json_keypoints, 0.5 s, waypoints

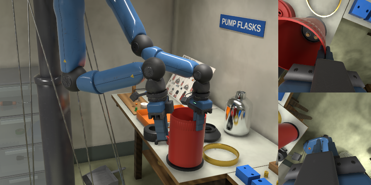R 410 -304 264, 17 -3 -98, -15 -99 0, 24. L 529 -68 194, 0 0 -100, 60 -80 0, 7. Base. Camera 499 -1236 735, -17 93 -33, 98 19 2
{"right": {"points": [389.3, -300.2, 382.5, 413.3, -282.0, 264.3, 406.9, -325.1, 264.4]}, "left": {"points": [529.1, -67.6, 314.1, 537.1, -78.5, 194.1, 520.8, -57.1, 194.1]}, "base": [0.0, 0.0, 0.000]}

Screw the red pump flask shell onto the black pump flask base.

{"right": {"points": [389.9, -300.6, 382.2, 413.8, -282.3, 264.0, 407.4, -325.4, 264.1]}, "left": {"points": [487.1, -81.3, 309.7, 486.6, -92.2, 189.8, 485.9, -72.2, 189.6]}, "base": [0.0, 0.1, 0.000]}
